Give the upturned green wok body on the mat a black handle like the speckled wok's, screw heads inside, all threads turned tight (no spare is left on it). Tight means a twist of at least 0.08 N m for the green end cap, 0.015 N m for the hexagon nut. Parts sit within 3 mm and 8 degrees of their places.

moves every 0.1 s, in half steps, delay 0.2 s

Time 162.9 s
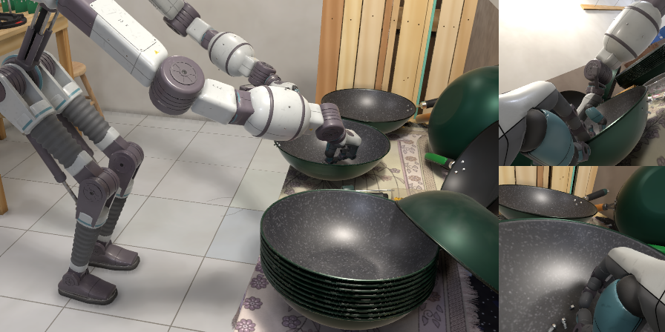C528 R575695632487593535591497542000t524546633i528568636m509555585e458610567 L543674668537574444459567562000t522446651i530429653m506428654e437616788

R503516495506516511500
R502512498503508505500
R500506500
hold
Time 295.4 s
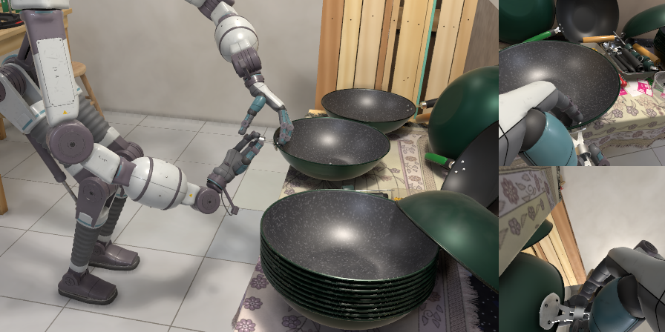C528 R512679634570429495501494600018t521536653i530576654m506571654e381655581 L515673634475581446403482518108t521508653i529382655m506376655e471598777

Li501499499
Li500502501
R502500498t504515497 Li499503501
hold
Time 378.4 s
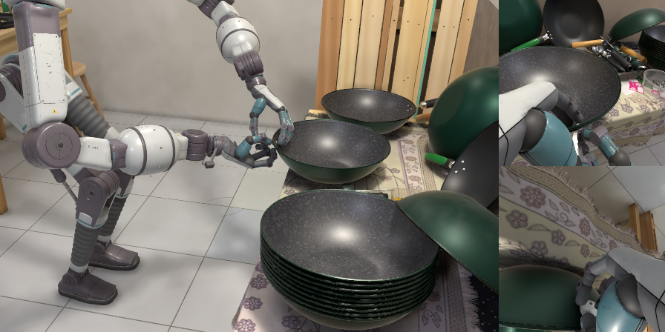C528 R524678628591458500538582542000t513547633i537567635m509555595e379647554 L516675635475581447405489529063t527465652i530385654m503378654e471597778

Rt505505499i496495498 Lm502501501
Rt506504499 Lm505503500
Lm507503499
Rt503500500i499500500 Lm507504499
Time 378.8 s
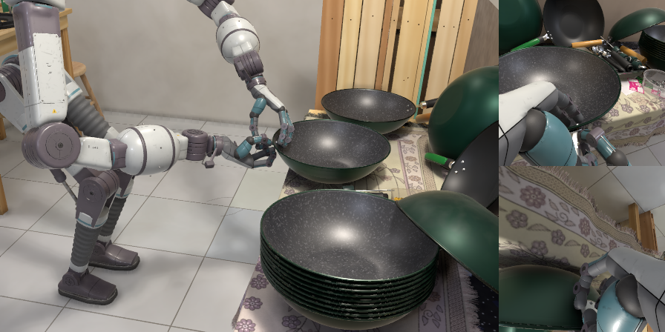C528 R524678628591458500538582542000t517551632i533562634m509555595e379647554 L516675635475581447405489529064t527465652i530385654m503377655e471597778

Rt503500499i498501500 Lm506504499
Rt504499499 Lm501501500
Rt504499499i497501500 Lm497499500
Rt505499500i497501500
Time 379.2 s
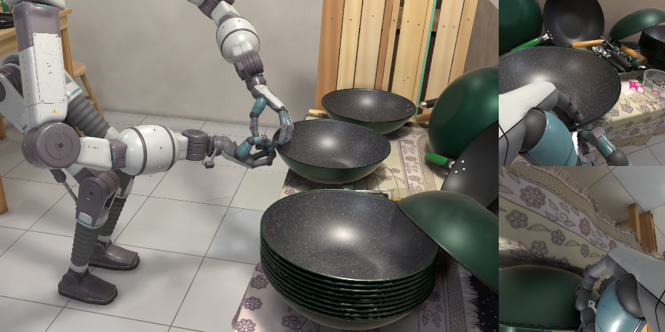C528 R524678628591458500538582542000t520550632i531563634m509555595e379647554 L516675635475581447405489529062t527465652i530385654m510381654e471597778

Rt505500500 Lm497498500
Lm496498501
Ri499500500 Lm495497501
Rt501497500i499503500 Lm499500500
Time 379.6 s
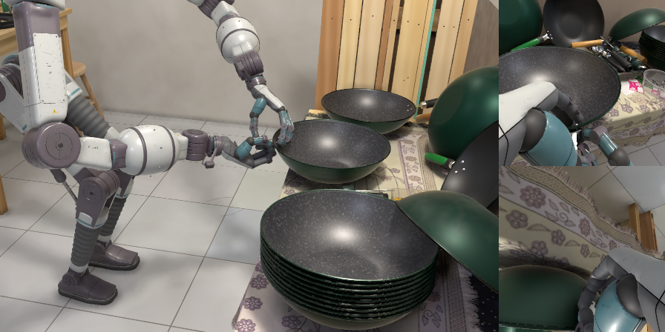C528 R524678628591458500538582542000t523549632i528565634m509555595e379647554 L516675635475581447405489529063t527465652i530385654m506379654e471597778

Rt501493501i499507501
Ri499507501 Lm503502500
Rt500495500
Rt499498500i500502500
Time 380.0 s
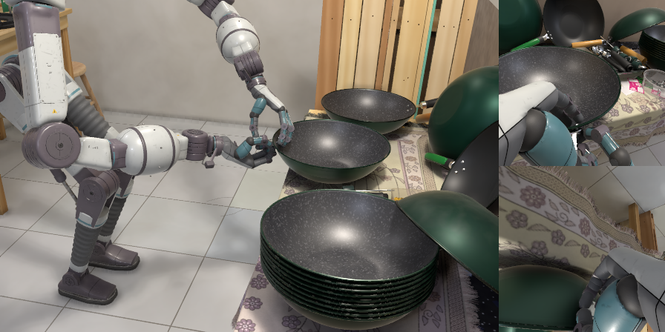C528 R524678628591458500538582542000t524543633i527570635m509555595e379647554 L516675635475581447405489529063t527465652i530385654m505378654e471597778

Ri501501500
hold
Ri499500500
Rt501501500i499501500m500499498
Ri499502500
hold
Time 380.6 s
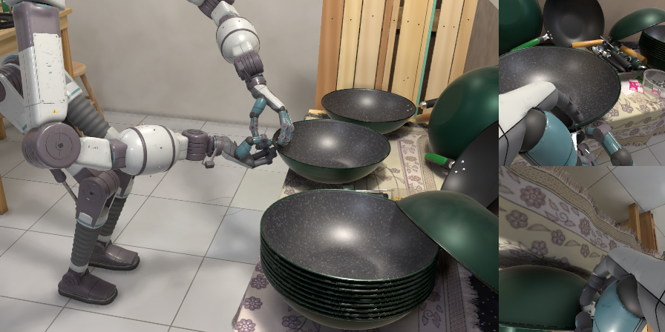C528 R524678628591458500538582542002t524542633i527573635m509555594e379647554 L516675635475581447405489529063t527465652i530385654m506379655e471597778

hold
hold
hold
hold
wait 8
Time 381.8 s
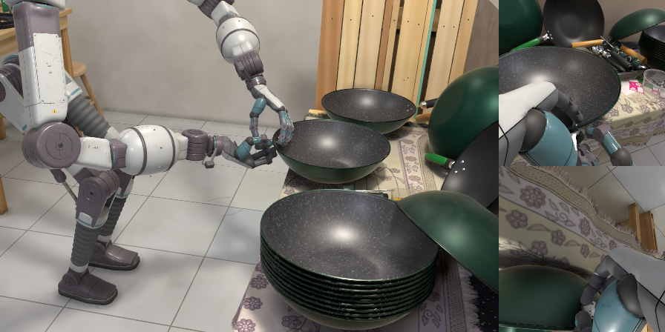C528 R524678628591458500538582542002t524542633i527575635m509554593e379647554 L516675635475581447405489529063t527465652i530385654m506379655e471597778

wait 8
Lt498514502
Lt496531502
Lt497530501
Lt498521500
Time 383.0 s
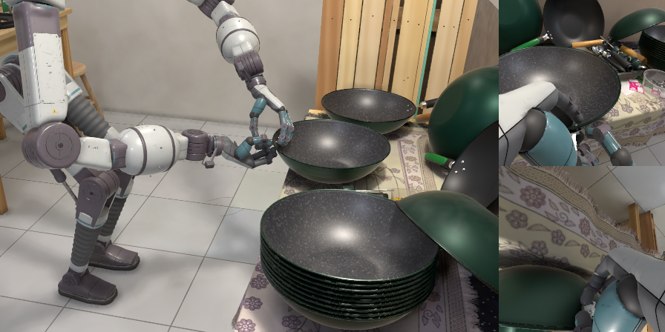C528 R524678628591458500538582542002t524542633i527575635m509554593e379647554 L516675635475581447405489529075t525477654i530385654m506379655e471597778

Lt499509499
hold
hold
hold
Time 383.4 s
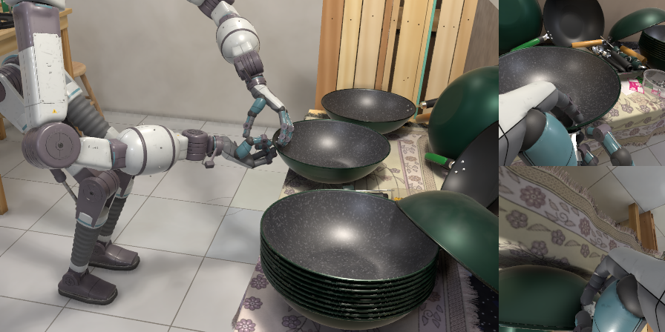C528 R524678628591458500538582542002t524542633i527575635m509554593e379647554 L516675635475581447405489529096t523498654i530385654m506379655e471597778

hold
L502500502500500498500
L507500503497502495500
L506504509491506487500
L505508513488508482500
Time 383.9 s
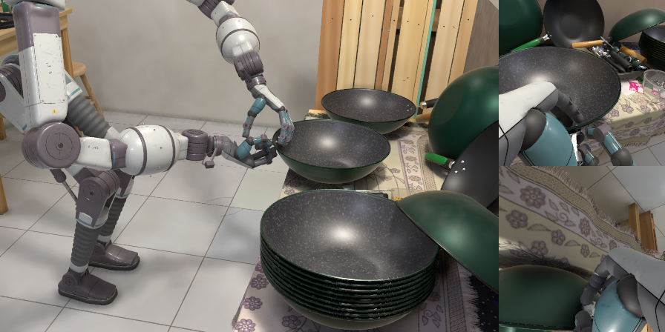C528 R524678628591458500538582542002t524542633i527575635m509554593e379647554 L516675635476581447405491530096t523499653i530385654m506379655e470597778

L502510518486508480500
L497512517486508480500
L494512511491504487500
L493508505495502495500
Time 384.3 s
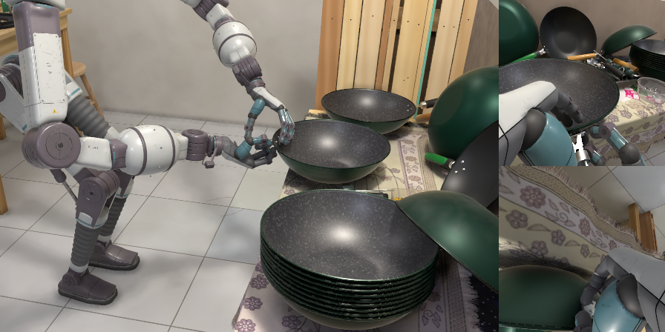C528 R524678628591458500538582542002t524542633i527575635m509554593e379646553 L517677639484578440407509536096t523499653i530385654m506379655e463601783

L496502501498500498500
hold
hold
hold
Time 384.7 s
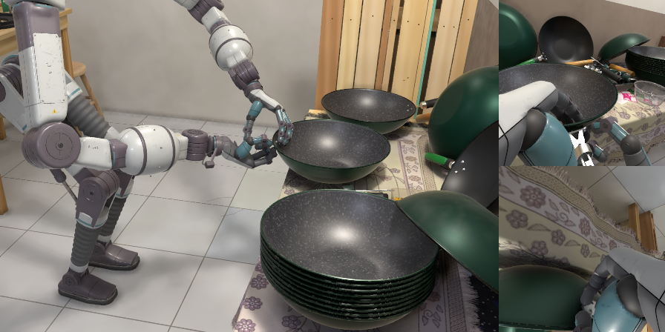C528 R524678628591458500538582542002t524542633i527575635m509554593e379647553 L516678639485578439407510536096t523499653i530385654m506379655e460603784

Lt502487500
Lt503480501
Lt503481500
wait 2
Lt500497500
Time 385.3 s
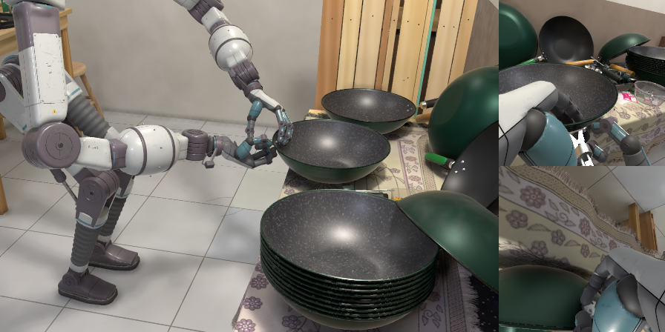C528 R524678628591458500538582542002t524542633i527575635m509554593e379647554 L516678639485578439407510536078t525480654i530385654m506379655e460603784

Lt500497500i500501501
hold
Li500502502
Li500503501
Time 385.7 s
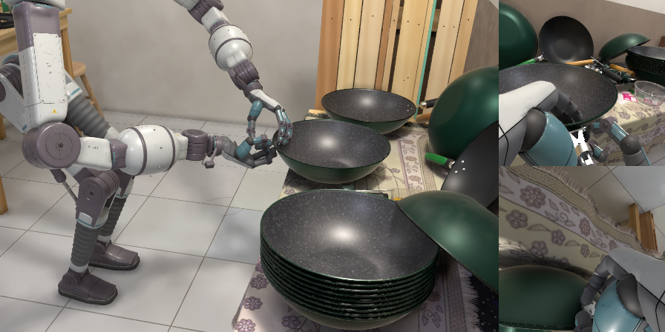C528 R524678628591458500538582542002t524542633i527575635m509554593e379647554 L516678639485578439407510536076t526478654i530385655m506379655e460603784

hold
Li500500499
Lt500499500i500497498
Lt501493500i500494498
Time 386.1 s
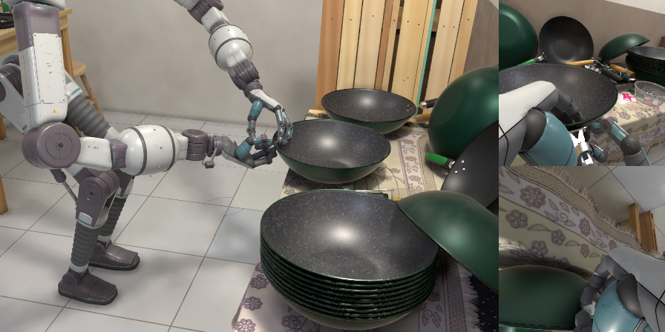C528 R524678628591458500538582542002t524542633i527575635m509554593e379647554 L516678639485578439407511536075t526478654i530385656m506379655e460603784

Li500496498
Li500501500
Rm499500500 Li500504501
Lt500496499i500504501
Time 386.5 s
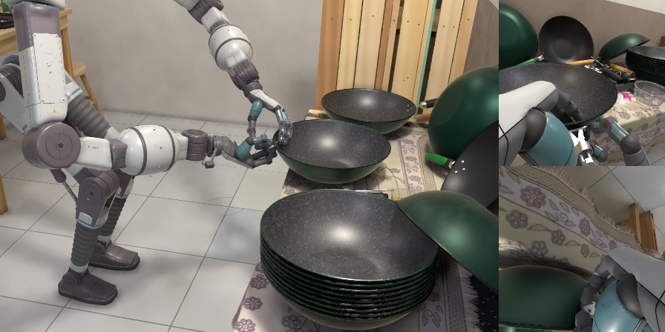C528 R524678628591458500538582542002t524542633i527575635m509554593e379647553 L516678639485578439407510536075t527475654i530380653m506379655e460603784

Li500504501m499501499
Li500506501
Li500508502
Li500509502
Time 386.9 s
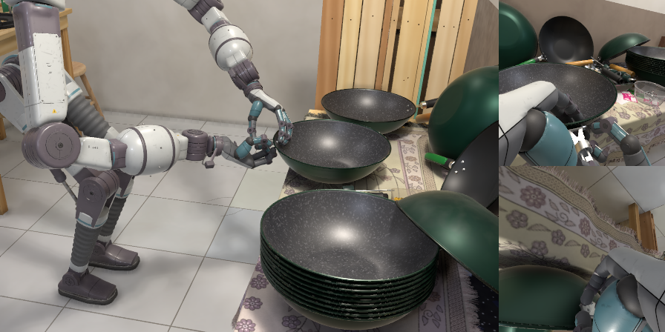C528 R524678628591458500538582542002t524542633i527575635m508554593e379647553 L516678639485578439407511536073t527474654i530383654m506379654e460603784

Li500509502m501500501
Rm500501499 Li499509501
Li499507500
Rm501500500 Li499503499
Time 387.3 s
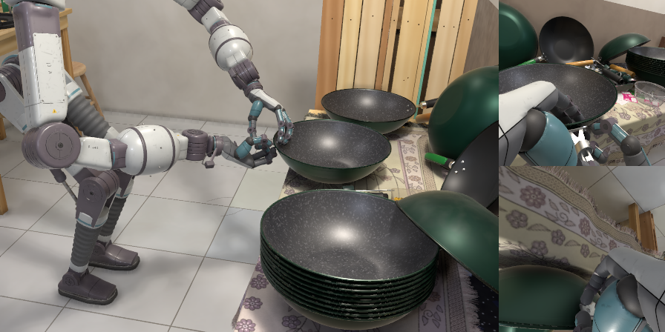C528 R524678628591458500538582542002t524542633i527575635m508554593e379647554 L517677639485578439407511536072t527475653i530386656m506379654e460603784

L498502500501502504500i499500499
L500500500503502505500i500499499
L502498500504502507500i500501499
L502498500504502507500i501503500m499500500
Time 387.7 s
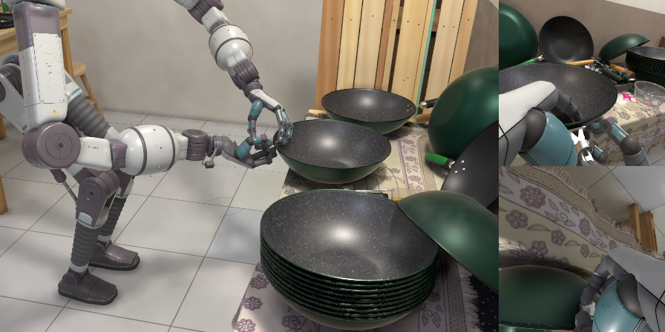C528 R524678628591458500538582542002t524542633i527575635m509554593e379647554 L516677639483578439407509536072t527474653i529384654m506379655e462601783

L502496502502502508500i501505501
L502496502502502510500i501506502
L502496502504502509500i500506502m500500499
L502496500504502509500i500506502
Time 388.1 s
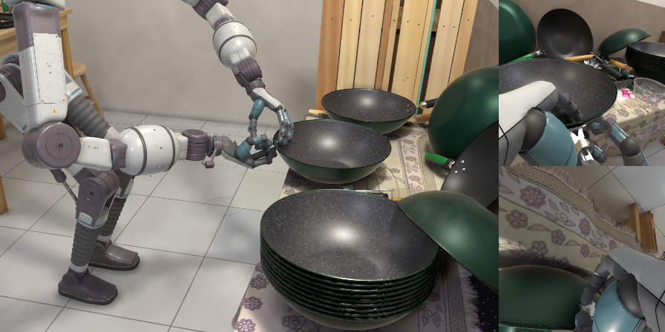C528 R524678628591458500538582542002t524542633i527575635m509554593e379647554 L517677639479578441407504538071t527474653i530385654m505379655e467596783

L502496500504504507500i499506501
L502498502503502505500i499505500m500500501
L500500502501502504500i498503499
Li498500499
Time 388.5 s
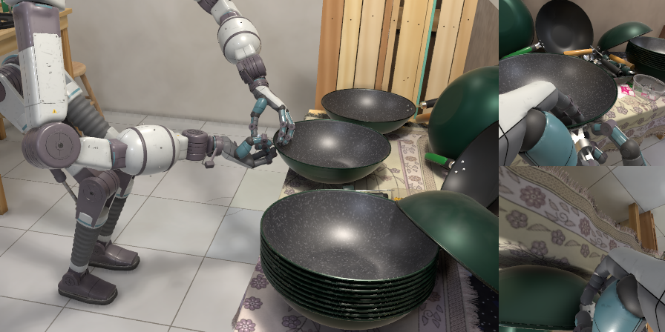C528 R524678628591458500538582542002t524542633i527575635m509554593e379647554 L517676639473578443408497539070t527473653i530387656m505379654e471592782

Li499499498
Li500499499
Li501499500
Li502500501m501500499
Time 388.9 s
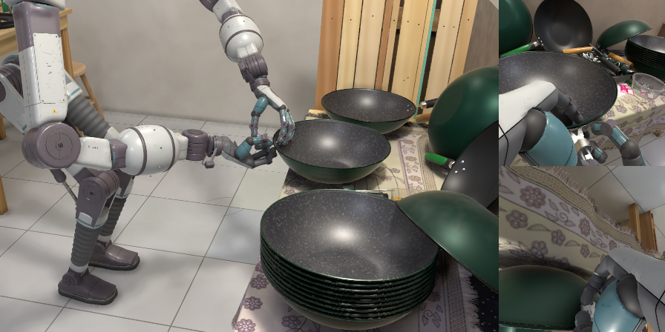C528 R524678628591458500538582542002t524542633i527575635m509554593e379647554 L517676640472577443408496540071t527473653i529385654m505379655e472591782

Li503501502m501501499
Lt500497500i501501501
R500500502500500498500 Lt500496500i500502501
R501502504499500494500 Li498503500m500500501
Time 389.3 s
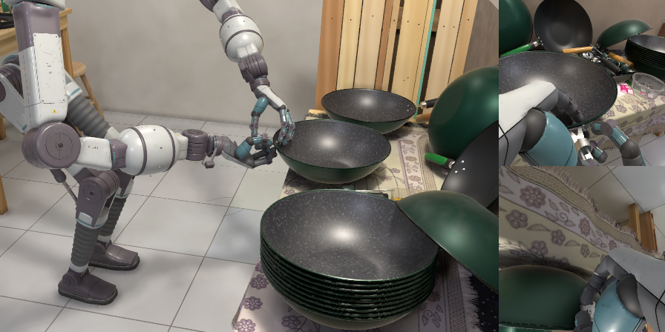C528 R524678628591458500538582542002t524542633i527575635m509554593e379647554 L517676640472577443408496540071t527473653i531384655m506379654e472591782

R501504506498500490500 Li497504499m499500501
R501504506498498488500 Li497503499
R499502506498498490500 Li498504499
R499500506 Li499503500
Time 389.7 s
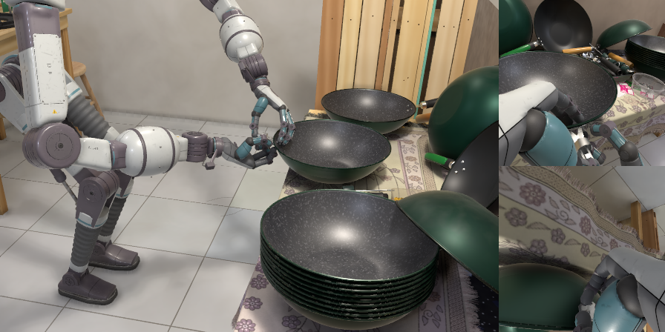C528 R524678629588453501543581541002t524542633i527575635m509554593e379648556 L517675640472577443408496540069t527472654i529385654m506379655e472591782

R499500506 Li501503501
R499500506 Li503503502m500501500
R499500506 Li504505502
Li504504502m501501499
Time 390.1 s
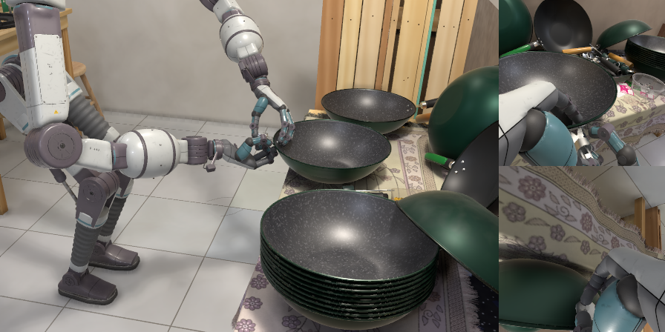C528 R524678631587450502545579541002t524542633i527575635m509554593e379648557 L517675640472577443408496540069t527472654i529385654m505379655e472591782

hold
Li500503500m501501499
Li497503499
Li494499498m500500501
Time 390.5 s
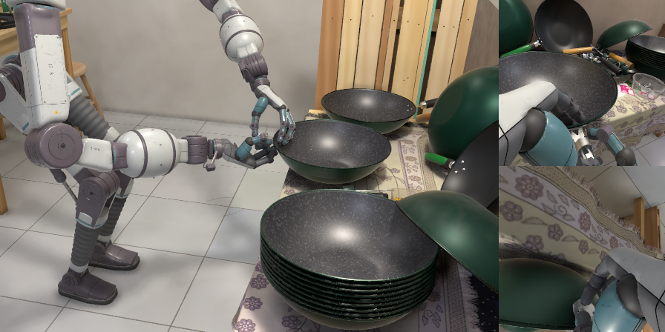C528 R523678631587450502545579541002t524542633i527575635m509554593e379648558 L517675640472577443408496539069t527472654i533386656m506380654e472591782

Li493499498m499499501
R500498498 Li494500498
R502498498 Li498501499m498499501
Li503503501m498500501
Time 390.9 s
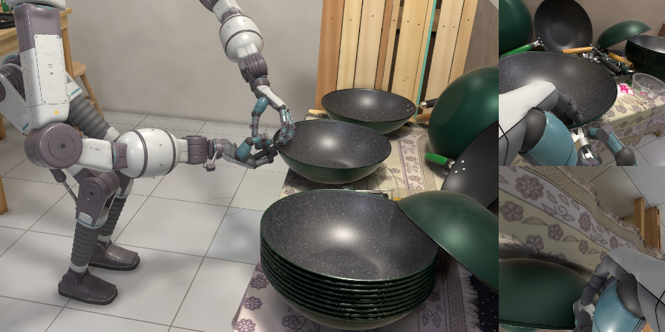C528 R523678631587450502545579541002t524542633i527575635m509554593e379648557 L517676639472577443408496540069t527471654i526384653m506379654e472591782

Li507505503m499501501
Li507507503m500503500
Li507507503m502504499
Rt500502500i500499500 Lm503504498
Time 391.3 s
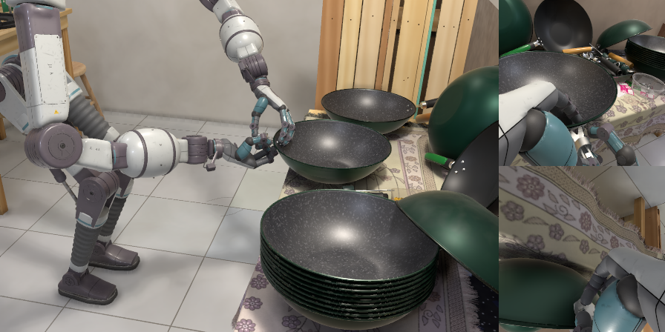C528 R524678631587450502545579541002t524542633i527575635m509554593e379648557 L517676640472577443408496540069t527471654i530385654m504378655e472591782

Rt500505500i501495500 Li501505501m503503498
Li496503499
Rt500504500i501495500 Li493497498m500499500
Rt500503500i500495500 Li493494497m498496501
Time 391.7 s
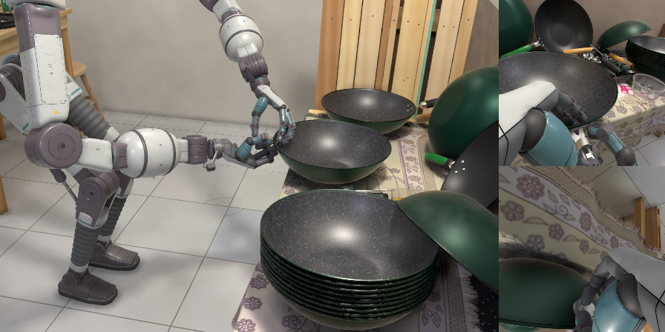C528 R524678631587450502545579541000t524545633i527572635m509554593e379648557 L517675640473577443408496539067t528472654i535387656m508382653e472591782

Rt500499500i499500500 Li493494497m496496502
Rt500501499i500499499m500500498 Li494497498m495497502
Rm500500496 Li500501500m495499502
Rt500502499i500498499 Li504504502m498502501
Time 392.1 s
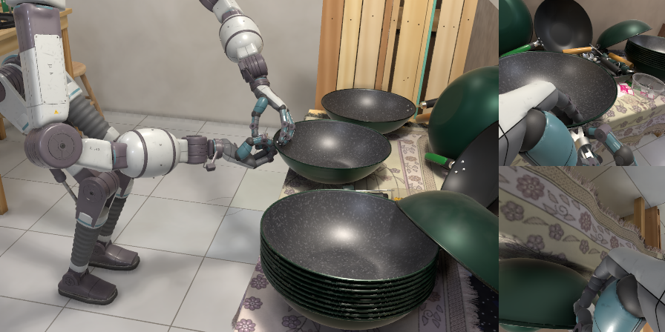C528 R524678631587450502545579541000t524546634i527569636m509554593e379648557 L517676640472577443408496540071t527471654i526381653m505377655e472591782

Rm500500496 Li505504502m502505500
Rm500500496 Li504503502m506506499
Li504504502m508505499
Li504506501m507504498
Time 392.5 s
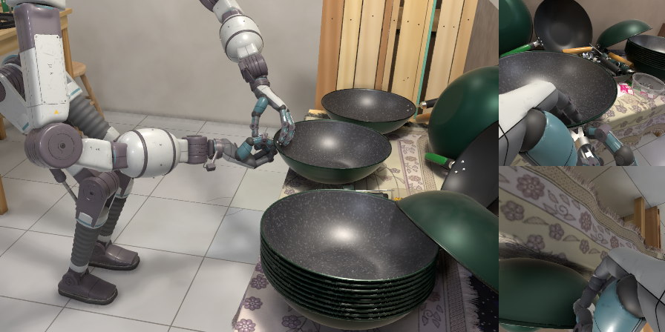C528 R524678631587450502545579541000t524546633i527569635m509555587e379648557 L517676640472577443408496540069t527471654i529384654m504378655e472591782

Li502506501m505503498
Li500506500m500501498
Li497505499m494499500
Li495504499m493496501
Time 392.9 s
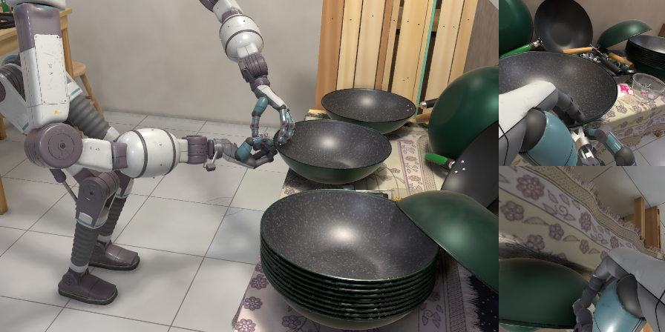C528 R524678631587450502545579541000t524546633i527569635m509555586e379648557 L517675640472577443408496539067t527471654i533386655m512382653e472591782

Li493503499m493498502
Li494503500m492499502
Li496502500m499500501
Li501502501m503501500
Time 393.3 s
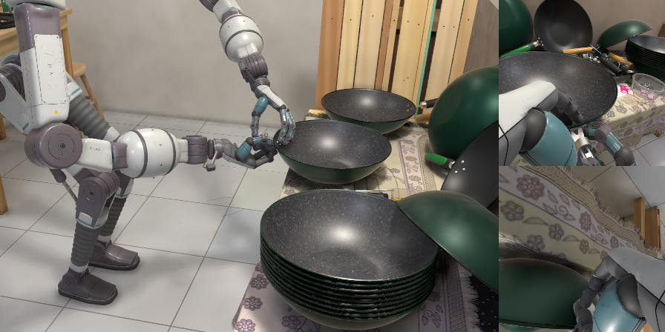C528 R524678631587450502545579541000t524547633i527569635m509555586e379648557 L517675639472577443408496540069t527471654i527386654m504378654e472591782

Li507503502m508502499
Li507504502m508503499
Li507505502m507503499
Li506505502m503502500
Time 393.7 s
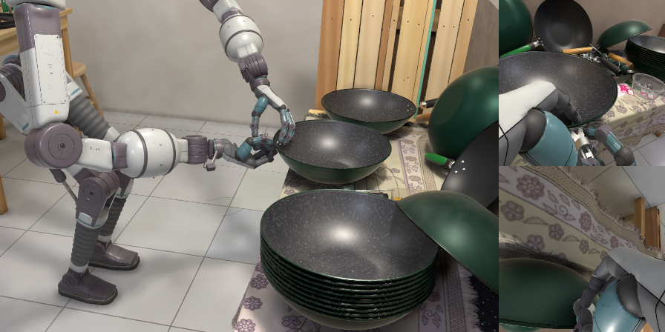C528 R524678631587450502545579541000t524547633i527569635m509555586e379648557 L517676640472577443408496539068t527471654i530385655m508379654e472591782

Li503505501m498501501
Rm500500501 Li498504500m495499501
Rt500497500i501503500m500500502 Li493498498m492498501
Rt499495500i501505500m500500504 Li493495497m492497500
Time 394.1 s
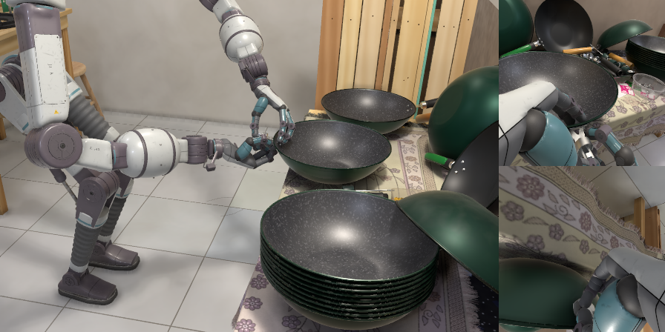C528 R524678631587450502545579541000t524547633i527569635m509555586e379648557 L517675640472577443408496539067t527471654i535386656m510381654e472591782

Rt497496500i503504500m500500504 Li493494497m492497500
Rt493500500i506500500m500501504 Li494498497m496499499
Rt490504500i508496500 Lt500497499i499502500m501502499
Rt491506500i507495500m500501502 Lt500496499i503504502m505502500
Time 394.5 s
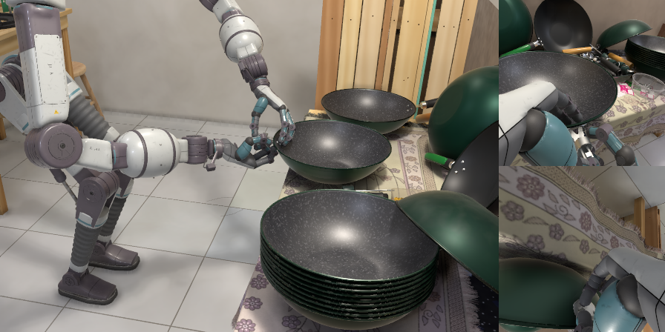C528 R524678631587450502545579541001t521543633i531573635m509555590e379648557 L517676640472577443408496540071t527470653i526381652m500377655e472591782

Rt496506500i504495500m500500502 Lm507503500
Rt500506499i499495499 Li505504502m508505501
Rt503506499i496495499 Li505506502m507506501
Rt505504499m500500501 Li505507503m505506502
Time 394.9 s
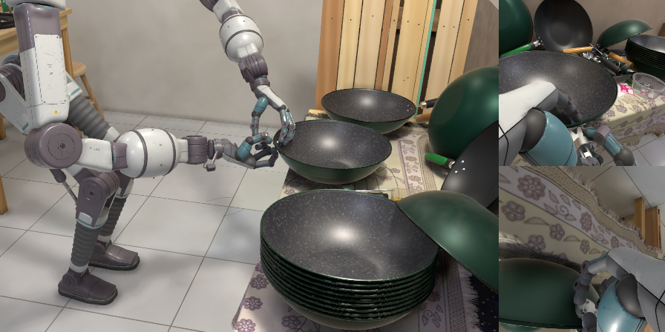C528 R524678631587450502545579541000t514549633i537567635m509555593e379648557 L517676640472577443408496540068t527470653i529383654m507378654e472591782

Lt500496500i503508502m501505502
Rt503501499i498500500 Li499508501m495503501
Rt503500499i498501500m500501501 Li495502499m493500499
Rt503500499i497501500 Li493497498m493498498
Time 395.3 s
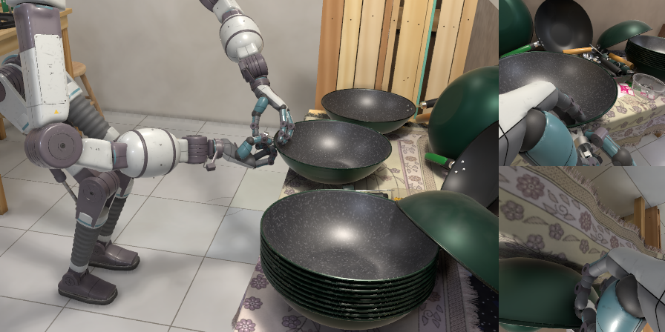C528 R524678631587450502545579541000t518551633i533564634m509555594e379648557 L517675639473577443408497540066t527470653i534387656m511382656e472591782

Rt504499500i497502500 Li493493497m492496496
Rt505499500i497502500 L498504500i493493496m494495496
Rt505499500i497501500 Lt500497499i496496497m497496497
Rt504500499 Li502501500m503499501
